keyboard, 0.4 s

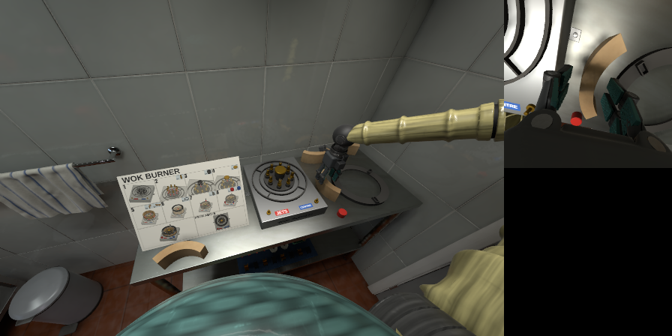R 354 585 551, 0 100 0, 97 0 25, 62. Base. Camera 678, 0 69 72, 100 0 0

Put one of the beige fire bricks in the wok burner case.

> f28
